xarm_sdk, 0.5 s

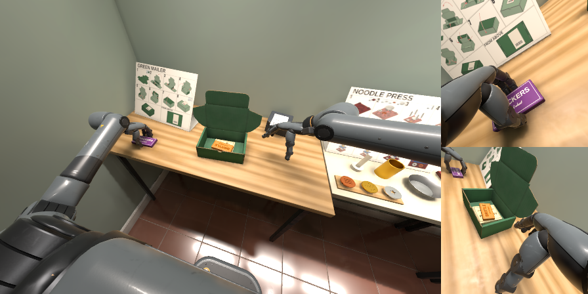R 575 -61 932, -17 20 -96, 75 66 0, 96, tips 17 -19 119, 30 111 122, 6 113 121, -19 113 118. L 529 567 816, 1 -5 -100, -100 -3 0, 50, tips 16 -12 124, 27 -79 125, 6 -79 124, -15 -79 121. Head 18 47. Camera 126 25 1353, 65 21 -73, 31 -95 0
right.set_servo_cartesian([574.8, -61.1, 931.8, 180.0, -15.3, 131.2])
right.set_gripper_position(850)
right.move_thumb(16.6, -19.0, 118.6)
right.move_index(29.6, 110.6, 121.5)
right.move_middle(5.6, 113.1, 121.1)
right.move_ring(-18.6, 112.6, 117.6)
left.set_servo_cartesian([528.7, 567.4, 816.1, -179.7, -2.6, -88.3])
left.set_gripper_position(447)
left.move_thumb(16.3, -12.4, 123.5)
left.move_index(26.5, -79.3, 124.5)
left.move_middle(5.6, -79.5, 124.0)
left.move_ring(-15.5, -79.2, 120.6)
head.move(17.9, 47.0)

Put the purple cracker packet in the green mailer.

right.set_servo_cartesian([574.8, -61.0, 931.8, 180.0, -15.3, 131.2])
right.move_thumb(16.5, -18.9, 118.6)
right.move_index(29.8, 114.1, 119.5)
right.move_middle(5.6, 113.7, 121.2)
right.move_ring(-18.8, 112.6, 118.2)
left.set_servo_cartesian([528.8, 567.7, 833.5, -179.8, -2.6, -88.3])
left.set_gripper_position(315)
left.move_thumb(17.2, -31.1, 121.4)
left.move_index(25.7, -68.0, 123.3)
left.move_middle(5.6, -73.3, 122.9)
left.move_ring(-15.4, -76.9, 120.5)
